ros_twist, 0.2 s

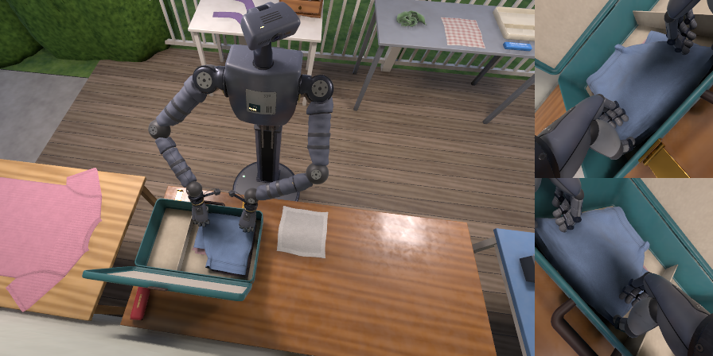R 475 -238 71, -21 -6 -98, 94 26 -22, 30, tips 15 24 124, 21 70 125, 4 69 125, -12 70 122, -28 72 109. L 472 -27 71, -21 5 -98, -95 22 21, 30, tips 15 -24 124, 21 -70 125, 4 -69 126, -13 -70 122, -27 -72 109. Base. Camera 894 141 1392, -46 -7 -88, -15 99 0

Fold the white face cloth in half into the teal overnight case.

right_twist: {linear: {x: 0.005, y: 0.001, z: 0.029}, angular: {x: 0.00, y: 0.00, z: 0.00}}
right_gripper: {position: 0.030}
right_thumb: {thumb_x: 0.000, thumb_y: 0.000, thumb_z: 0.000}
right_index: {index_x: 0.000, index_y: 0.000, index_z: 0.000}
right_middle: {middle_x: 0.000, middle_y: 0.000, middle_z: 0.000}
right_ring: {ring_x: 0.000, ring_y: 0.000, ring_z: 0.000}
right_little: {little_x: 0.000, little_y: 0.000, little_z: 0.000}
left_twist: {linear: {x: 0.002, y: 0.000, z: 0.022}, angular: {x: 0.00, y: 0.00, z: 0.00}}
left_gripper: {position: 0.030}
left_thumb: {thumb_x: 0.000, thumb_y: 0.000, thumb_z: 0.000}
left_index: {index_x: 0.000, index_y: 0.000, index_z: 0.000}
left_middle: {middle_x: 0.000, middle_y: 0.000, middle_z: 0.000}
left_ring: {ring_x: 0.000, ring_y: 0.000, ring_z: 0.000}
left_little: {little_x: 0.000, little_y: 0.000, little_z: 0.000}
cmd_vel: {linear: {x: 0.000, y: 0.000}, angular: {z: 0.00}}
